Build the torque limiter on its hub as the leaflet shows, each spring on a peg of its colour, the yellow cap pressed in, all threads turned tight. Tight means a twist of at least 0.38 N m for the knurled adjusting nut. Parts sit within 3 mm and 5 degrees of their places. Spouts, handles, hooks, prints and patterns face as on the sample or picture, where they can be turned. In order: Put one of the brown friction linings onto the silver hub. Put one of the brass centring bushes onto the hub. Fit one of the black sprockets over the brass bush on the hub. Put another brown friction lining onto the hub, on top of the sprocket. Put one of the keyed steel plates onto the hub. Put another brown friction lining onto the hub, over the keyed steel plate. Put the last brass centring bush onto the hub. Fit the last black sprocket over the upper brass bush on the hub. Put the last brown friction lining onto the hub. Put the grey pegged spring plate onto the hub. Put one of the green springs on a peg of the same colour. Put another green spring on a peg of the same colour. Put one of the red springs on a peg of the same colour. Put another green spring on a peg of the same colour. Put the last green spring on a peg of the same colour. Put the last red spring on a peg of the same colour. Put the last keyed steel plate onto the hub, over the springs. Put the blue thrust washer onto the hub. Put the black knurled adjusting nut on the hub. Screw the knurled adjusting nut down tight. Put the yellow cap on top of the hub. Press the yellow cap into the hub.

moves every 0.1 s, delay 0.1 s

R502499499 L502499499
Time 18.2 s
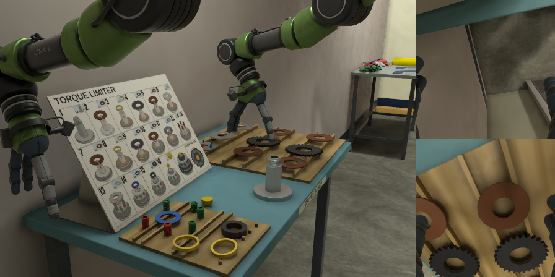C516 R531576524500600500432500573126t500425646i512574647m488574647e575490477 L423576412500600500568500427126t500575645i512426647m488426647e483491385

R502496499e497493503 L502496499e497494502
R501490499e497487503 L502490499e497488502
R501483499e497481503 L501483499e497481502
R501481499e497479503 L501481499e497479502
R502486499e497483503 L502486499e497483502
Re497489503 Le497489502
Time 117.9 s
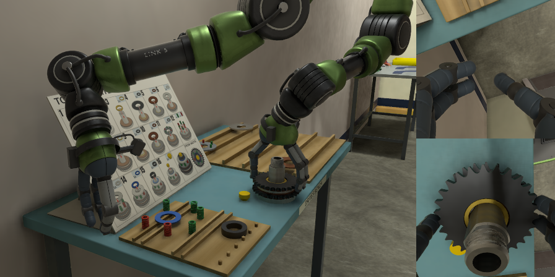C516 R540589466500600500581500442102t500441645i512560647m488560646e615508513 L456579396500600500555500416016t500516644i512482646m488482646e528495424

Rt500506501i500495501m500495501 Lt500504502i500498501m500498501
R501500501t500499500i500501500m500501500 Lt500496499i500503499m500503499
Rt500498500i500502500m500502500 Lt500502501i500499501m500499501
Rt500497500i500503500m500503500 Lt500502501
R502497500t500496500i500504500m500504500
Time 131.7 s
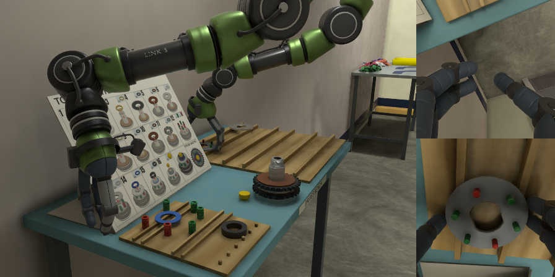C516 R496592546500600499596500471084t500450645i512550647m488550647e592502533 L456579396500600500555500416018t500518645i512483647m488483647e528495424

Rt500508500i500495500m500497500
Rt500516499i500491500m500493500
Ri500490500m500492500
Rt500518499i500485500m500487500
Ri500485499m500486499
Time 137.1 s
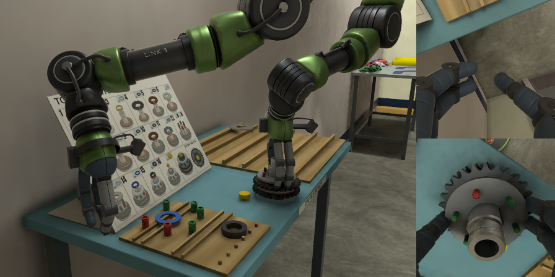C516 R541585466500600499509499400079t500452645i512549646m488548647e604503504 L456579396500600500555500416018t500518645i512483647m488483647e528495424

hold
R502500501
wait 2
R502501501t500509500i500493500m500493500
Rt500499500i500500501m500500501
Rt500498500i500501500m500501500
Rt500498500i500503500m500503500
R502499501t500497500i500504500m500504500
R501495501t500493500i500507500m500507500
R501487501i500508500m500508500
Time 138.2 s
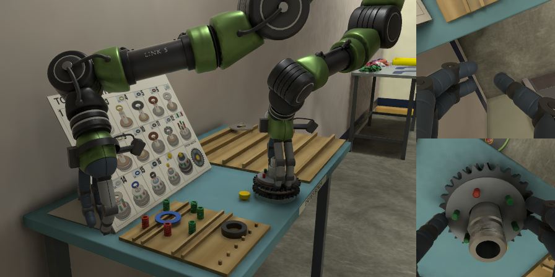C516 R541585466500600499508499400086t500449645i512552647m488551647e605503504 L456579396500600500555500416018t500518645i512483647m488483647e528495424

R501477500500501501500t500496500i500503500m500504500
R502466503499503502500m500501500
R501458509498504504500i500498500m500499500 L503499502
R500458526498505505500 L509499506
R498464545498506505500m500499500 L516500510
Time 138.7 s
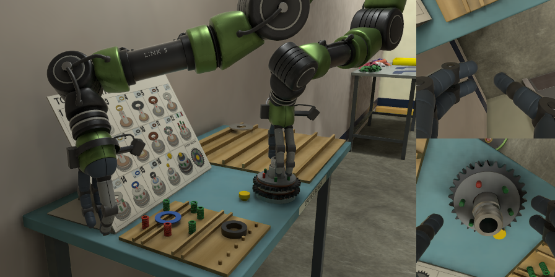C516 R541576467498600499506499400096t500443645i512557647m488557647e607505507 L456579396500600500555500416018t500518645i512483647m488483647e528495424

R497476563498507505500 L526502516
R496487574498508506500 L534504522
R495495579499508506500 L543505528
R495498580500508505500 L550506532
R495499580501508504500 L553507533
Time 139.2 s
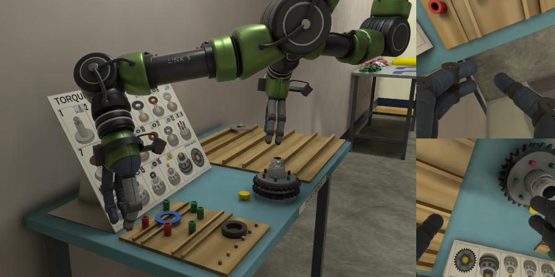C516 R539566491490599496497495400095t500443645i512556647m488556647e619510521 L466580403500600500555500416018t500518645i512483647m488483647e540502427

R495500580502508503500 L552507533
R494500580502508502500 L547506529
R494500580502508501500 L540505525
R494500580502508500500 L531504520
R494500581502508500500 L524503515
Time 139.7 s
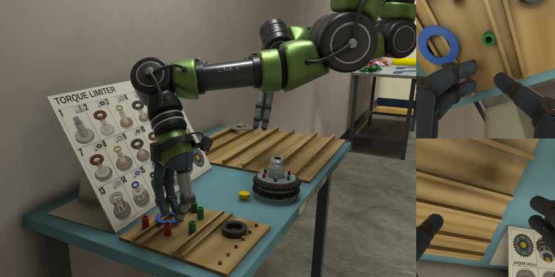C516 R537566524486599498486496401095t500443645i512556647m488556647e626511528 L486583415499600500555500416018t500518645i512483647m488483647e562509432

R494500581502508500500 L515501509
R494500580503508500500
R494500580503508500500
R493500580502508499500
R493500581502508498500
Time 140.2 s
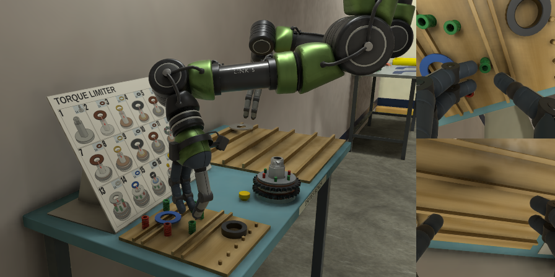C516 R535566560487599502474498404095t500443645i512556647m488556647e622511531 L492584419500600500555500416018t500518645i512483647m488483647e568510432

R493500581501508497500
R493501581501508496500
R493504579500508495500
R494515571499507494500
R494527560499507494500
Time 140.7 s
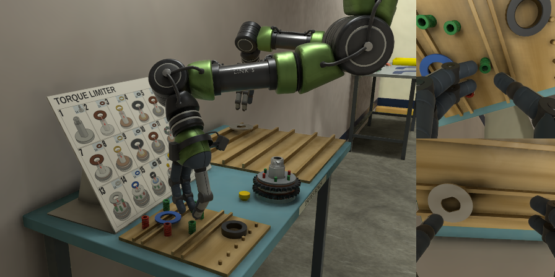C516 R533567590491600503464500407095t500443645i512556647m488556647e611508538 L492584419500600500555500416018t500518645i512483647m488483647e568510432

R496537541498506495500
R498541524498505496500
R500537510499504497500
R501529503499503498500
R501517500
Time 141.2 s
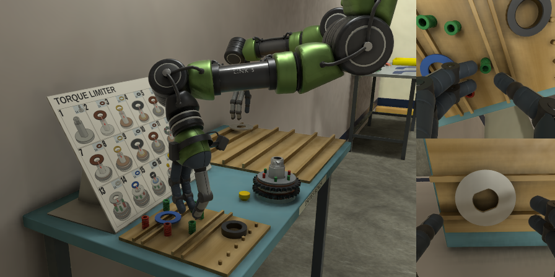C516 R532582607499600500456500410095t500443645i512556647m488556647e596501550 L492584419500600500555500416018t500518645i512483647m488483647e568510432

hold
hold
hold
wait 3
R500499499
hold
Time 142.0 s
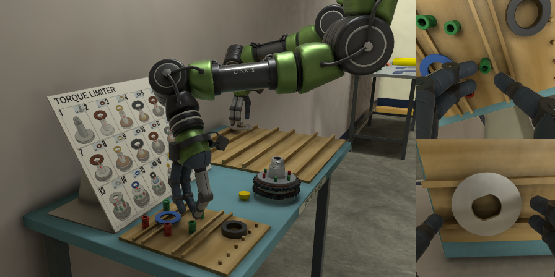C516 R532585607500600500455500411095t500443645i512556647m488556647e595501551 L493584419500600500555500416018t500518645i512483647m488483647e568510432

hold
hold
L502504500
L503508499
L504513499
L503515499
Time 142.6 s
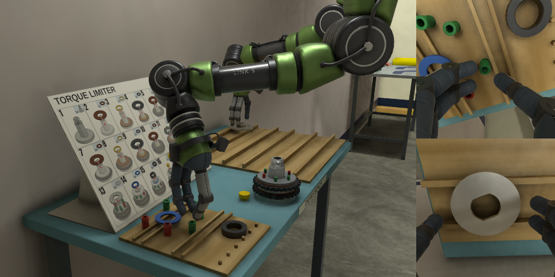C516 R531585607500600500455500411095t500443645i512556647m488556647e595500551 L493586419500600500555500416018t500518645i512483647m488483647e568510432

L502514499
L501512500
L501507500
hold
hold
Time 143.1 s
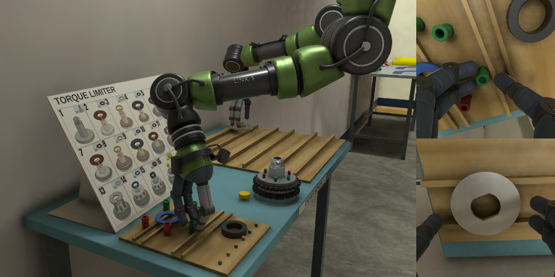C516 R531585607500600500455500411095t500443645i512556647m488556647e595500551 L493591419500600500555500416018t500518645i512483647m488483647e567510432

hold
L501500499t500496500i500504500m500504500
Li500505500m500505500
Lt500495500i500505500m500505500
L501500500t500495500i500506500m500505500
Lt500495500i500505500m500505500
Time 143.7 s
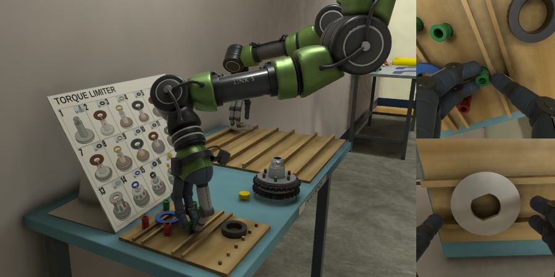C516 R531585607500600500455500411095t500443645i512556647m488556647e595500551 L493591418500600500555500416009t500514645i512487647m488487647e567510432

Lt500495500i500506500m500505500
L501499500t500499499i500501499m500501499
L501498500500501500500t500496498i500503498m500503498
L501493500500503501500t500493496i500505497m500506497
L502486501500505503500t500491496i500507497m500507497
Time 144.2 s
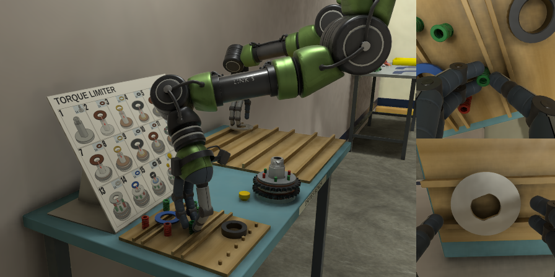C516 R532585607500600500455500411095t500443645i512556647m488556647e595500551 L493591419500600500555500416005t500512646i512490647m488489647e567510432

L506478506499509505500
L512473514499512506500m500507497
L522472526499517508500
L530473537500521508500i500505498
L538475548500524507500
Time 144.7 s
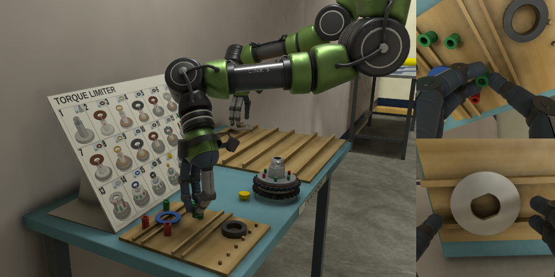C516 R531585607500600500455500411095t500443645i512556647m488556647e595500551 L497582424492600499540503409002t500510644i512491646m488490646e582511432

L542476554500527505500
L545477558500528503500
L546477559500529501500
L546477559500529500500
L545478559500529498500
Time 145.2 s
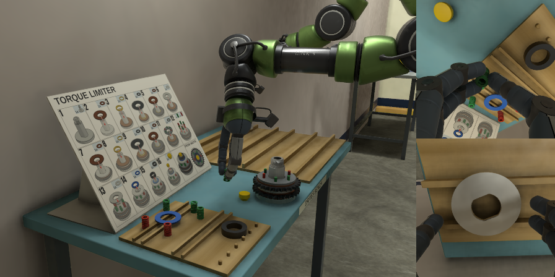C516 R532585607500600500455500411095t500443645i512556647m488556647e595500551 L513573444486599502507503400002t500510644i512492646m488490646e598509424

R501499499 L543482557499528496500
L541488554498526494500
L534500546497523492500
L526512536496519492500
L516521522496515493500
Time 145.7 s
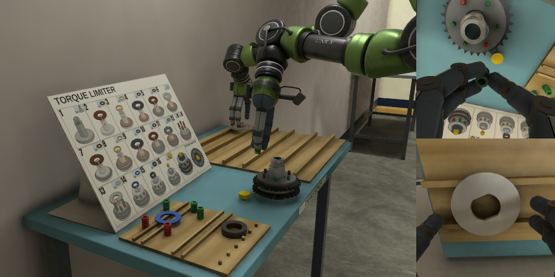C516 R532585607500600500455500411095t500443645i512556647m488556647e595500551 L531567466492600504469501405002t500510644i512492646m488490646e595508414

L509522511497511495500
L504515504
L502508501500503498500
hold
hold
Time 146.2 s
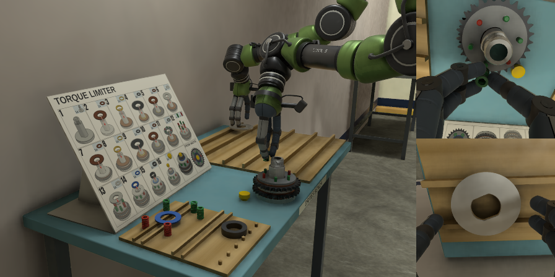C516 R532585607500600500455500411095t500443645i512556647m488556647e595500551 L535574472500600500455500411002t500510644i512492646m488490646e591509416

hold
hold
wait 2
L500500498
hold
hold
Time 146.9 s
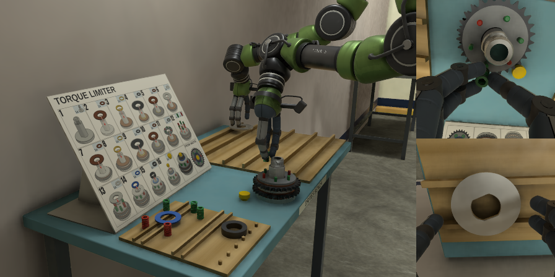C516 R532585607500600500455500411095t500443645i512556647m488556647e595500551 L535574472500600500455500411002t500510644i512492646m488490646e591509416

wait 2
L502502499
L502505498t500494498i500504499m500508497
L502508497
L501509498
L501508499
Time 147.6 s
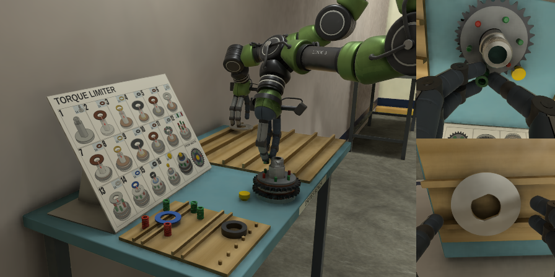C516 R532585607500600500455500411095t500443645i512556647m488556647e595500551 L535576471500600500455500411002t500510645i512492646m488490646e591509416

L501508499
L501507499
L501507499
hold
L501503500
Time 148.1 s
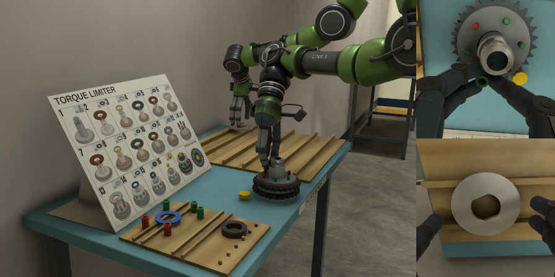C516 R532585607500600500455500411095t500443645i512556647m488556647e595500551 L535579471500600500455500411002t500510645i512492646m488490646e591509416

hold
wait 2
Lt500495498i500503499m500506498
L501500499t500498499i500501499m500502499
Lt500501500i500499500m500499500
Lt500502500i500498500m500498500
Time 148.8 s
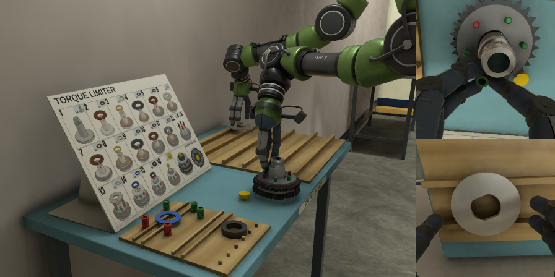C516 R532585607500600500455500411095t500443645i512556647m488556647e595500551 L535580471500600500455500411003t500511645i512491646m488489647e591509416

Lt500503500i500497500m500497500
Lt500504500i500496500m500496500
L500498500t500503500
L500496500t500501500i500497500
L500492500t500501500i500497500
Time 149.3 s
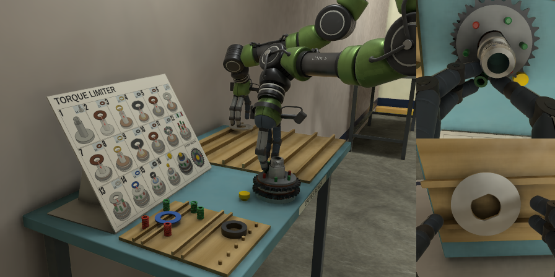C516 R532585607500600500455500411095t500443645i512556647m488556647e595500551 L535580471500600500455500411012t500515645i512487646m488485647e591509416

L501488499
L501482499
L499478498
L489478493500501500500t500501500
L476482487500502500500
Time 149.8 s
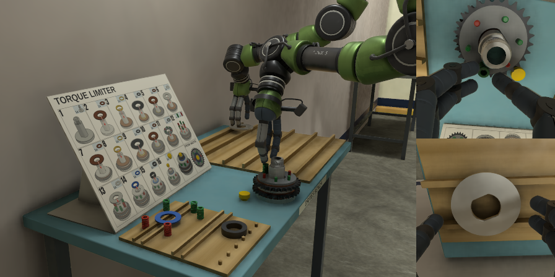C516 R532585607500600500455500411095t500443645i512556647m488556647e595500551 L535573471500600500455500411014t500516645i512485646m488484647e592509416

L461492479
L450503473500502501500
L441512468499503501500
L437517466499503501500
L435519465499503501500
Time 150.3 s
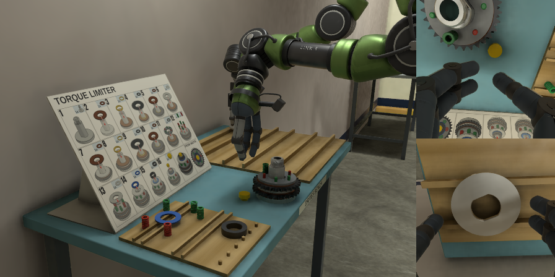C516 R532585607500600500455500411095t500443645i512556647m488556647e595500551 L516573462501600500452501412015t500517645i512485646m488484647e591510424

L435520465500503501500
L437519466500503501500
L441517468
L449515472499502501500
L457512476499502501500
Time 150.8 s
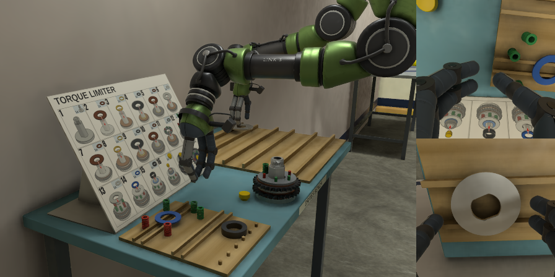C516 R532585607500600500455500411095t500443645i512556647m488556647e595501551 L492580450501600500449501414015t500517645i512485646m488484647e580511432

L467510482
L476507487
L486504492500501501500
hold
hold
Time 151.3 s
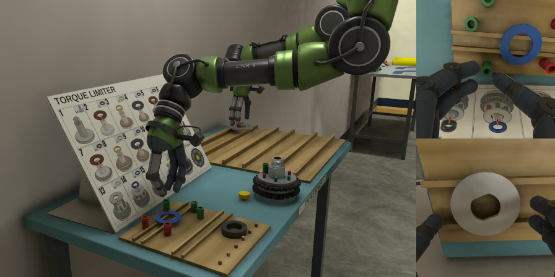C516 R532585607500600500455500411095t500443645i512556647m488556647e595501551 L478584443501600500447500415015t500517645i512485646m488484647e569510435

L500499500
hold
hold
L500504500t500502500i500498500m500499500
L500508499
L500513499
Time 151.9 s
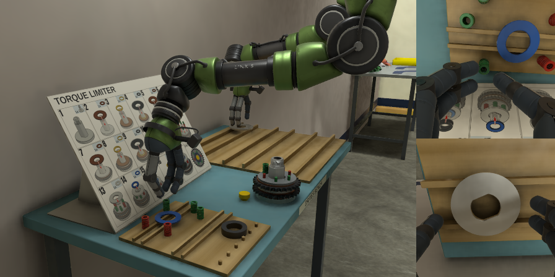C516 R532585607500600500455500411095t500443645i512556647m488556647e595501551 L477585443500600500447500415016t500517645i512484646m488484647e569510435

L501515499m500499500
L501514500
L501511500
L501507500
hold
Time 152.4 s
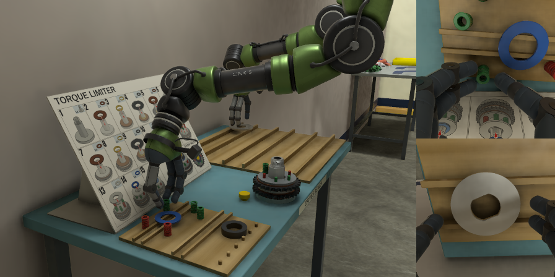C516 R532585607500600500455500411095t500443645i512556647m488556647e595501551 L477591443500600500447500415018t500519645i512483647m488483647e567510436

hold
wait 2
Lt500496500i500505500m500505500
L501500500
Li500505500m500505500
Lt500496501i500505500m500506500
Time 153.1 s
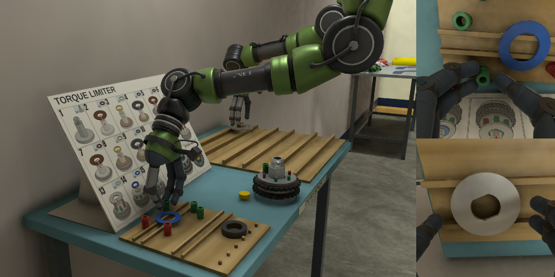C516 R532585607500600500455500411095t500443645i512556647m488556647e595501551 L477591443500600500447500415012t500515645i512486647m488487647e567510436

Lt500496500i500505500m500506500
Lt500496500i500505500m500506500
L501499499t500500499i500501500m500503500
L501497499t500496498i500502498m500503498
L501492499500501500500t500492497i500505497m500505497
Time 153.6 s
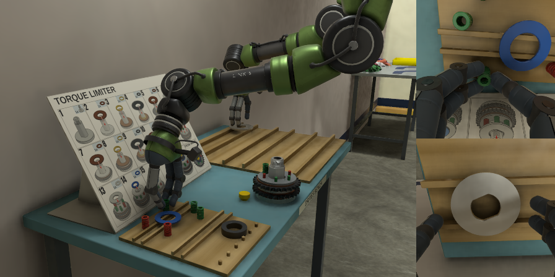C516 R532585607500600500455500411095t500443645i512556647m488556647e595501551 L477591443500600500447500415006t500513646i512490647m488491648e567510436

L502485500500503500500t500490496i500507497m500506497
L509478502500506500500i500506498
L520473505500509500500t500492497
L536472510500511500500i500506498m500507497
L550473514500514500500
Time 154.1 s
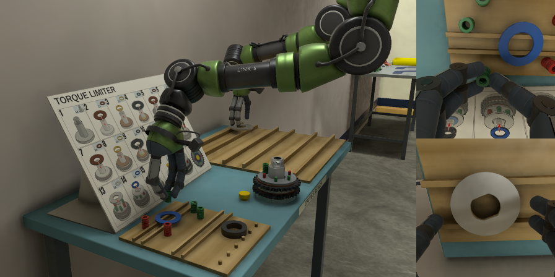C516 R531585607500600500455500411095t500443645i512556647m488556647e595501551 L479585443500600500442500418003t500511645i512490646m488491647e571511435

L562475517500516500500
L570477518500518500500
L574478519500519500500
L576478520500519500500
L576478521501519500500
